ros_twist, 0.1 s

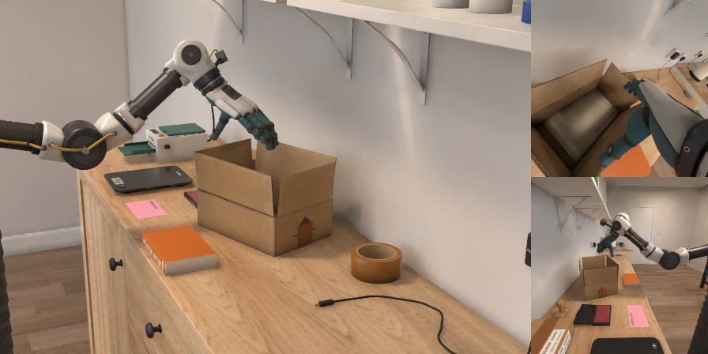R 694 -313 1073, 11 7 -99, 65 -76 2, 96, tips 15 -29 113, 21 121 115, 4 121 116, -13 121 112, -28 118 92. Camera 85 -1834 1517, 38 87 -31, 92 -40 0

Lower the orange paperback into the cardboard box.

twist: {linear: {x: -0.111, y: -0.147, z: 0.037}, angular: {x: -0.10, y: -0.27, z: 0.63}}
gripper: {position: 0.096}
thumb: {thumb_x: 0.001, thumb_y: 0.023, thumb_z: 0.010}
index: {index_x: 0.000, index_y: -0.016, index_z: 0.005}
middle: {middle_x: 0.000, middle_y: -0.022, middle_z: 0.011}
ring: {ring_x: 0.000, ring_y: 0.000, ring_z: 0.000}
little: {little_x: 0.000, little_y: 0.000, little_z: 0.000}
